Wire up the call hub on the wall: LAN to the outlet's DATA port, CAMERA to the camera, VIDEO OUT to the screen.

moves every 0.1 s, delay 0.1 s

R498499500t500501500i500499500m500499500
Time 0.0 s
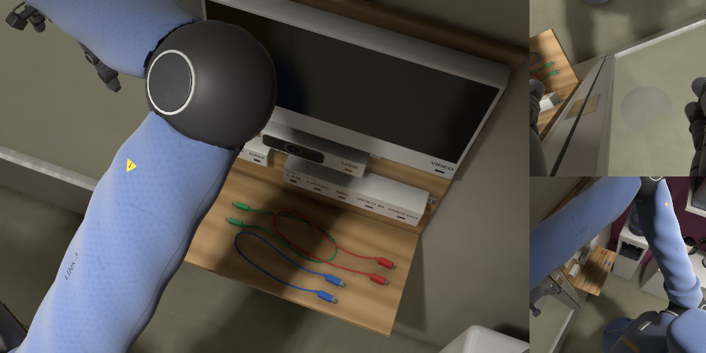C565 R422739421500600500429500571152t500408677i515590678m485590678e487634333

Rt500509500i500491500m500491500
R498498500t500512500i500488500m500488500
R498497500t500511500i500489500m500489500
Rt500509499i500490499m500490499
Rt500507499i500489499m500489499
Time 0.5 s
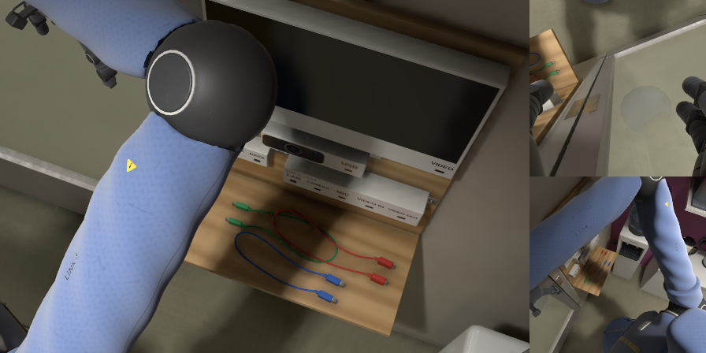C565 R422739421500600500429499571134t500421677i515577679m485577679e487634333

Rt500506500i500489500m500489500
Rt500506500i500488500m500488500
Rt500507500i500488500m500488500
Rt500508500i500488500m500488500
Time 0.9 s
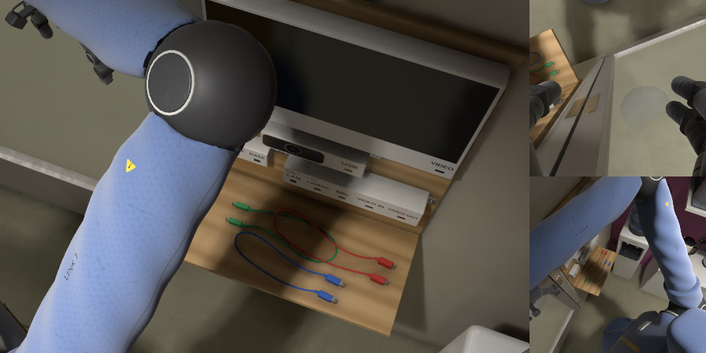C565 R422739421500600500429499571116t500428677i515566678m485566678e487634333

R497499500t500508500i500488500m500488500
R496499500t500509500i500488500m500488500
Rt500509500i500488500m500488500
Rt500509500i500488500m500488500
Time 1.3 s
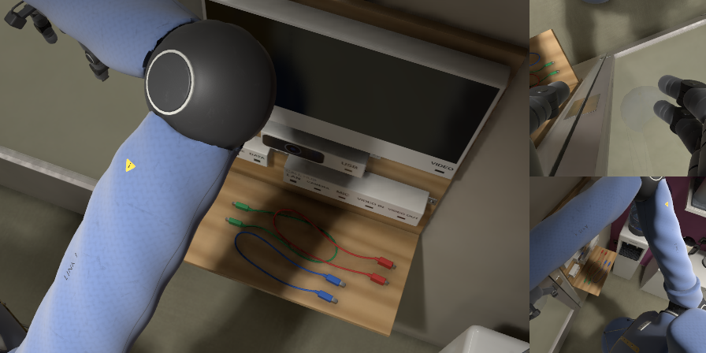C565 R422739421500600500429499571088t500439677i515549678m485549678e487634333

Rt500509500i500488500m500488500
Rt500510500i500488500m500488500
Rt500511500i500488500m500488500 B499500499
Rt500512500i500488500m500488500 B495502492
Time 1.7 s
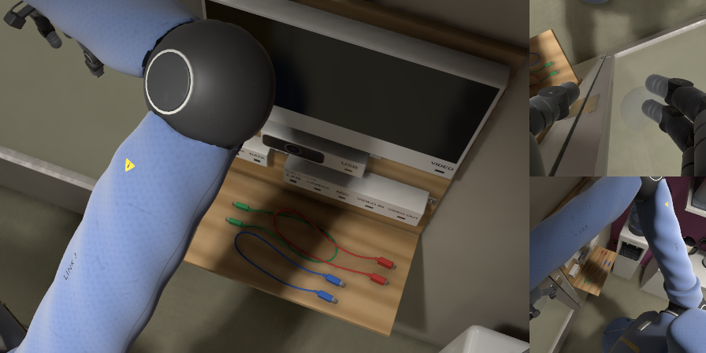C565 R422739421500600500429499571063t500450677i515535678m485535678e487634333

Rt500512500i500488500m500488500 B487506480
Rt500512500i500495500m500495500 B479509468
Rt500512500i500495500m500495500 B472512457
Rt500512500i500496500m500496500 B466516446
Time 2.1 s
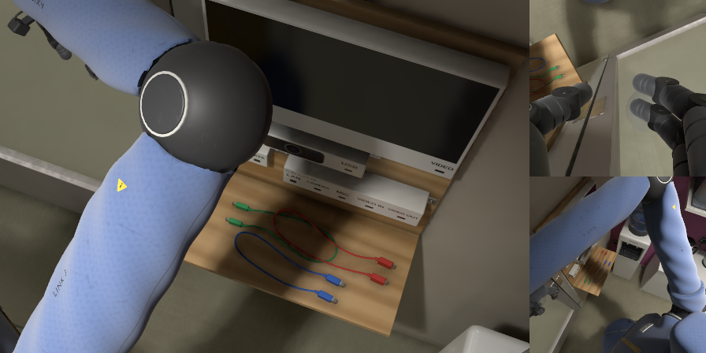C565 R424739416499600500433499574039t500463677i515524678m485524678e484634324

Rt500509500i500499500m500499500 B461519438
Rt500506498i500493498m500493498 B456521431
Rt500504500i500499500m500499500 B452523425
Rt500505499i500496499m500496499 B451524423
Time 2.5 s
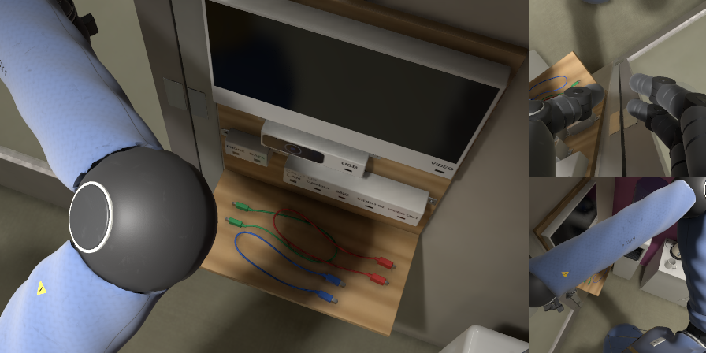C565 R429739395500600500450499587022t500475676i515520677m485520677e467634289

Rt500499501i500502501m500502501 B451524422
Rt500501500i500499500m500499500 B451524423
Ri500502501m500502501 B453523427
Rt500501500 B456521432
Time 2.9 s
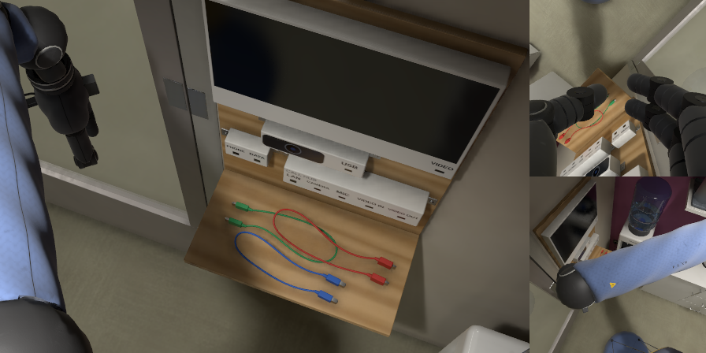C565 R430739374500600501469499595020t500477676i515519678m485519678e449634266

R499499501i500501500m500501500 B462518440
B467515449
B474512459
B482508471
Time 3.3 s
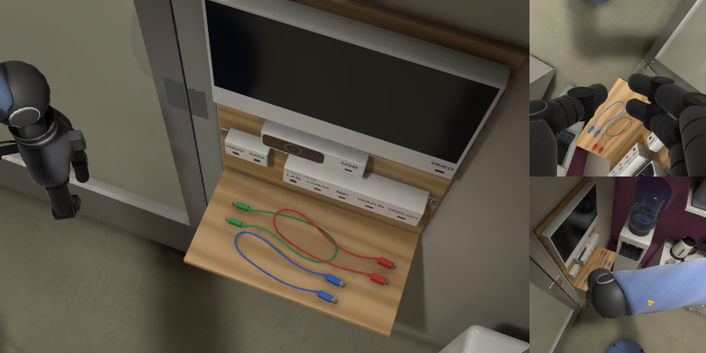C565 R427739353500600501488499599020t500478676i515520678m485520678e423634242

B490504484
hold
hold
hold
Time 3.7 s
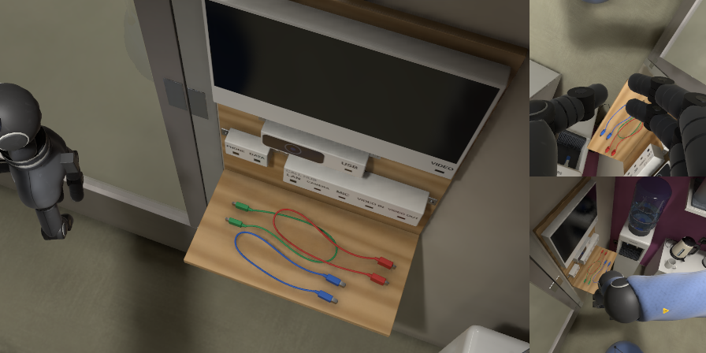C565 R427739349500600501492499600020t500478676i515520678m485520678e419634239

hold
hold
hold
hold
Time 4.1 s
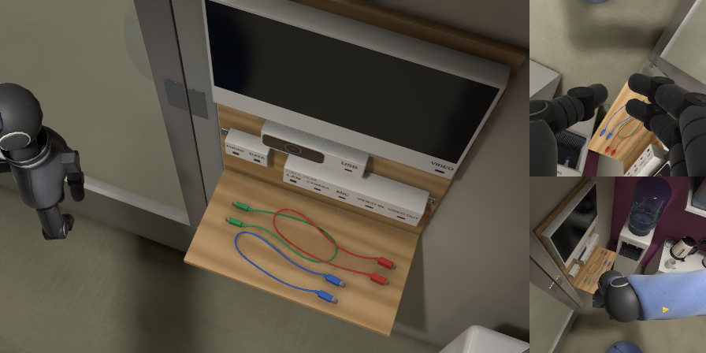C565 R426739349500600501492499600020t500478676i515520678m485520678e419634239

hold
hold
R498501501
R498504501e501506500
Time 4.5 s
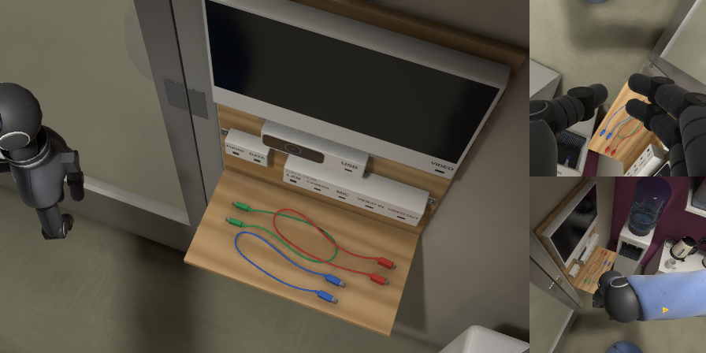C565 R427739349500600501492499600020t500478676i515520678m485520678e419634240

R498508501e501510500
R499511501e500514500
R499514501e501517501
R499519501e502521501
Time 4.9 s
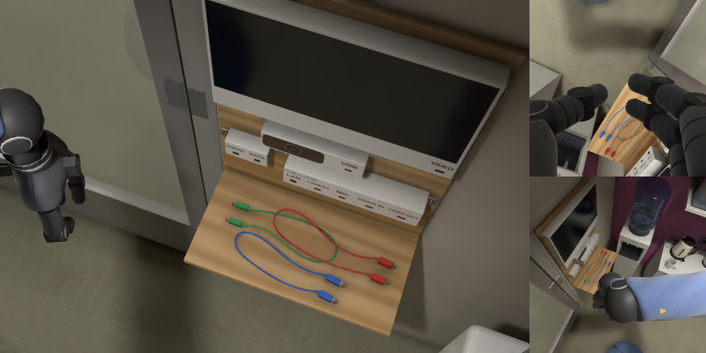C565 R427743349500600501492499600020t500478676i515520678m485520678e419639239

R498522502e503523501
R498525502e504525501
R499522501e502523500
R499520501e501522500
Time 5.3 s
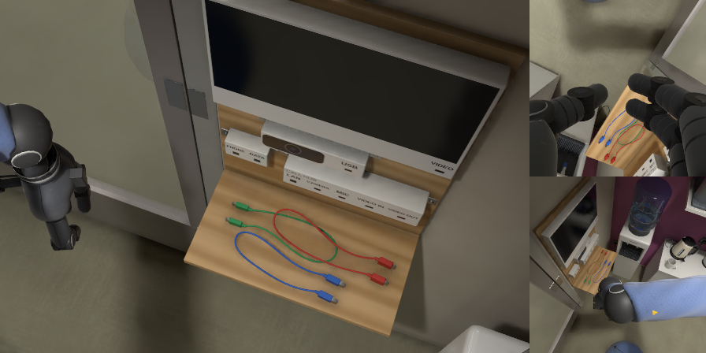C565 R426752349500600501492499600020t500478676i515520678m485520678e420646240

R498519501e501522500
R498519501e501522500
R499520501e501522500
R499520501e501522500
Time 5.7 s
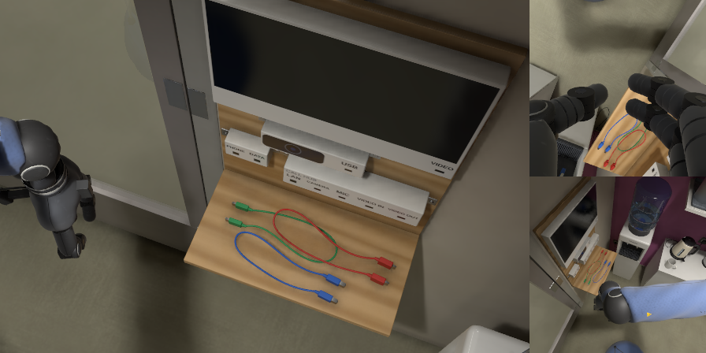C565 R426761349500600501492499600020t500478676i515520678m485520678e420655240

R499521501e502523501
R499520501e501522500
R498520501e501522500
R498520501e501522500
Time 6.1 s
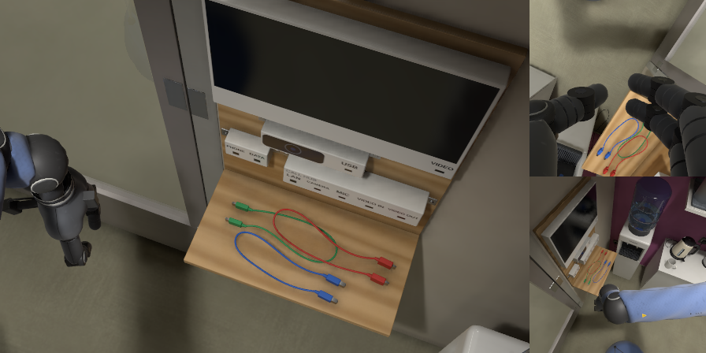C565 R427771349500600501492499600020t500478676i515520678m485520678e420667240

R499521501e502523501
R499520501e502522501
R499517501e501520500
R499517501e500520500
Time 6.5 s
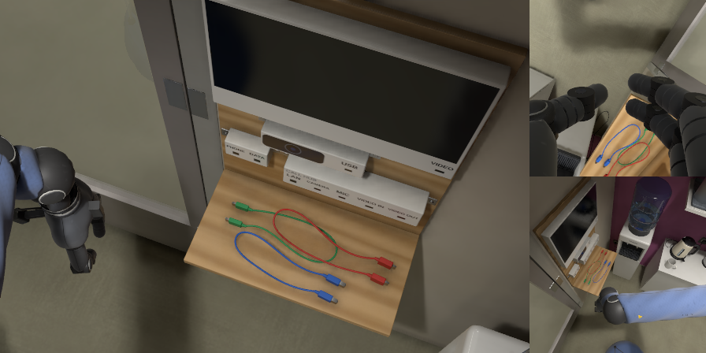C565 R426780349500600501492499600020t500478676i515520678m485520678e420675240

R498520501e501522500
R498520501e501522501
R499519501e501521501
R499518501e501521500
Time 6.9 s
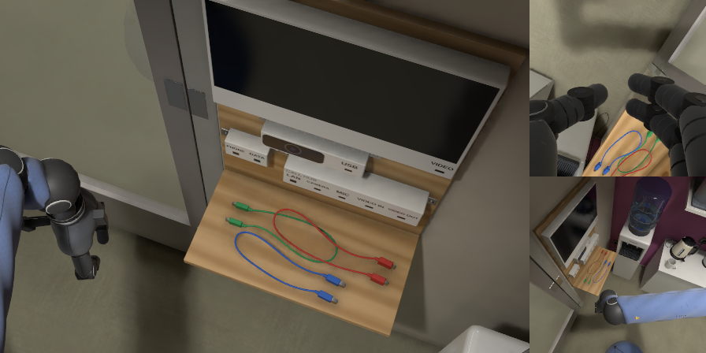C565 R426789349500600501492499600020t500478676i515520678m485520678e420684240

R499520501e501522500
R499521501e501523500
R499521501e501523501
R499520501e501523500
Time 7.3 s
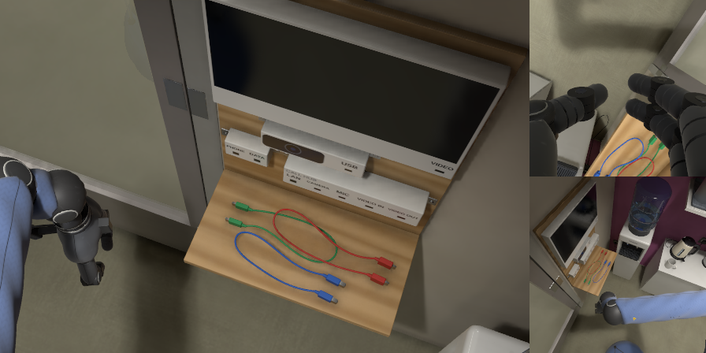C565 R426798349500600501492499600020t500478676i515520678m485520678e420693240

R498521501e501523500
R498521501e502523500
R499520501e501522501
R499520501e501522501
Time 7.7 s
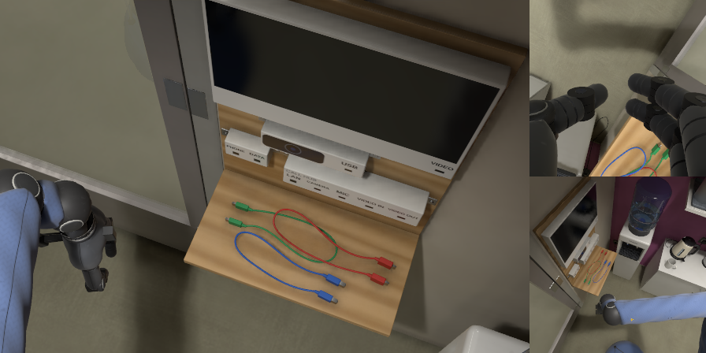C565 R426807349500600501492499600020t500478676i515520678m485520678e420703240

R499520501e501522500
R499520501e502522500
R499519501e501521500
R499517501e500521500
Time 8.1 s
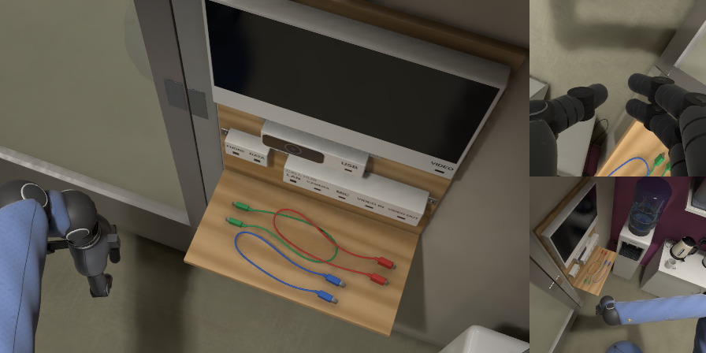C565 R426815349500600501492499600020t500478676i515520678m485520678e420709240

R499515501e498520500
R499511501e498516500
R499508501e500511500
hold
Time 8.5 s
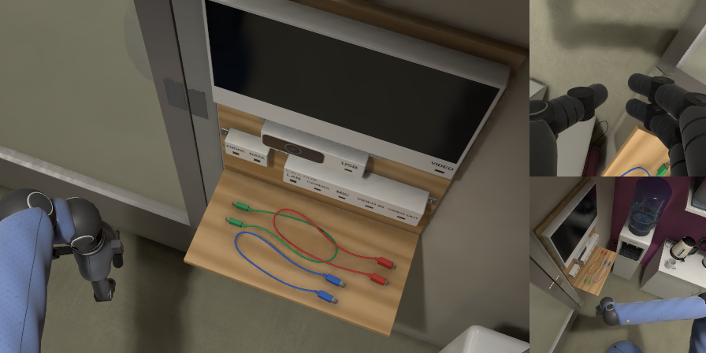C565 R426822349500600501492499600020t500478676i515520678m485520678e419718240

hold
hold
hold
hold
R510500496501502497500i500501500m500501500
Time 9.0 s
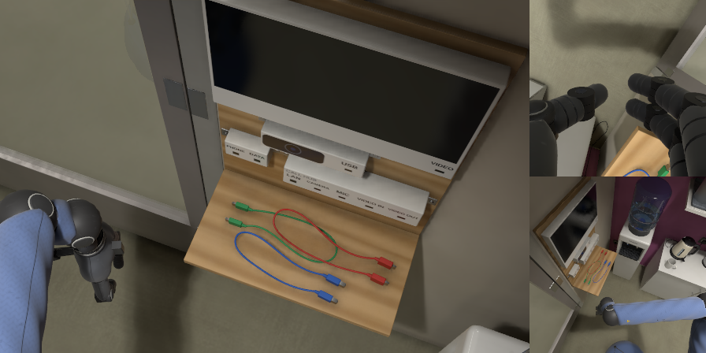C565 R426823349500600501492499600020t500478676i515520678m485520678e419718240

R524500490502504493500
R540500483503507488500
R553500479504509484500e498497477
R559499477505510481500e497496477
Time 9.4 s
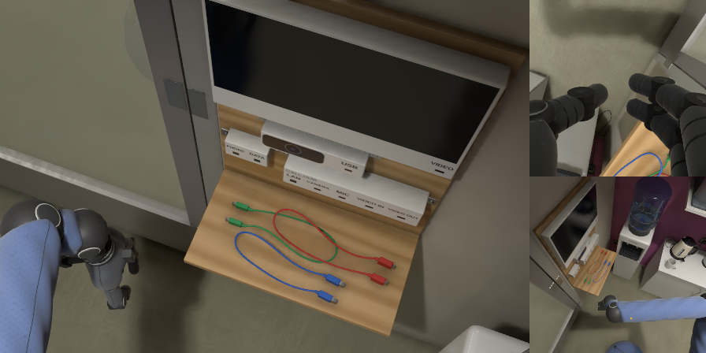C565 R440823344512599504500497600021t500478676i515521678m485521678e419717232

R560499478505510480500e499499480
R560500479504511480500e502501485
R561501480505512479500e503503491
R562502482505513478500e504504497
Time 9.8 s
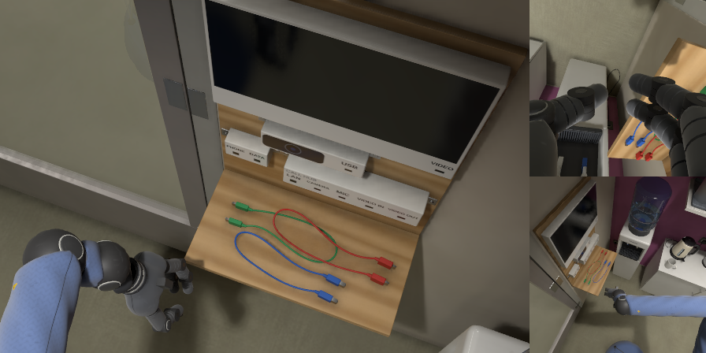C565 R463823335536593506511489599021t500478676i515521678m485521678e419717226

R561503485505513478500e505506505
R562503490504513478500e507508516
R562503494504514478500e510511526
R561505501503514479500e512515537
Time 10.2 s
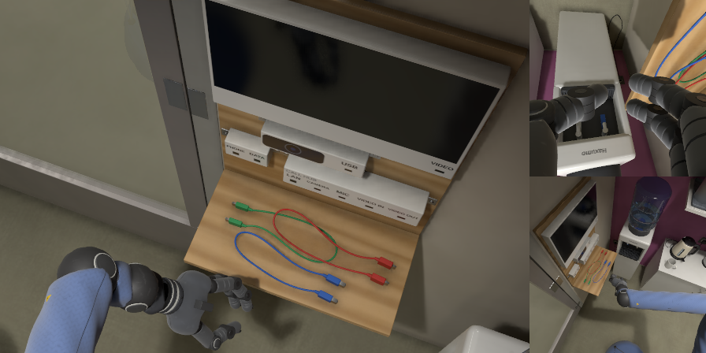C565 R492824328562578503525477594021t500478676i515521678m485521678e421719228

R559509510502512481500e513521548
R552516524501510485500e514528558
R543519534500508488500e513532562
R529518533500505492500e510529552
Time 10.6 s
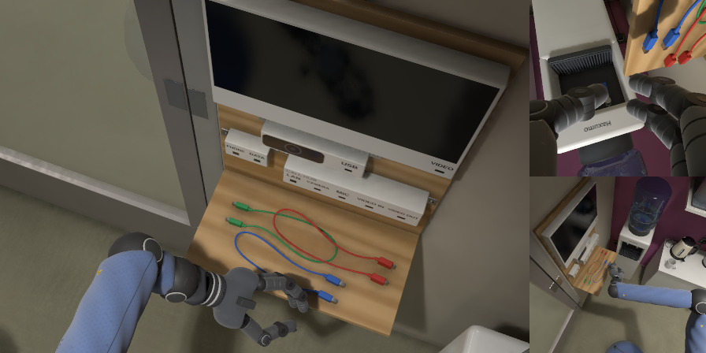C565 R517828332579561492535466587021t500478676i515521678m485521678e426727246

R517513525500503494500
R507505512
hold
hold
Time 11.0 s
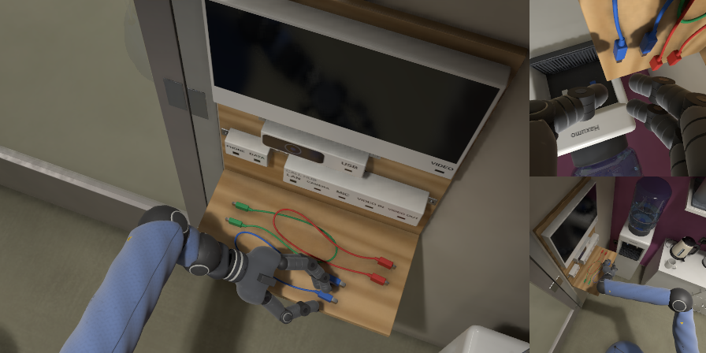C565 R527834342583555487537464585021t500478676i515521678m485521678e428736262

hold
hold
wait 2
R500499500
hold
